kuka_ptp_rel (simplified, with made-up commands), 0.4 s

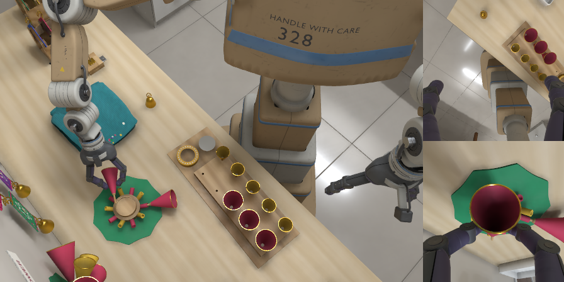R joints -3 73 -36 87 -28 -1 -25, 315 -497 80, 40 21 -89, -34 94 7, 19, tips 0 -18 145, 0 18 146. L joints 124 2 -110 83 -76 36 -101, 399 91 426, 0 0 -100, 0 -100 0, 126, tips 0 75 146, 0 -74 147. Torso joints 632. Base. Camera 658 -201 1130, -43 -2 -90, -9 100 2

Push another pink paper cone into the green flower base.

R: PTP_REL {A1 6.37, A2 -1.94, A3 -8.23, A4 -14.51, A5 3.44, A6 7.51, A7 -38.39}
R: GRIP(4.4)
L: PTP_REL {A1 0.00, A2 0.06, A3 0.01, A4 0.05, A5 0.00, A6 -0.02, A7 0.00}
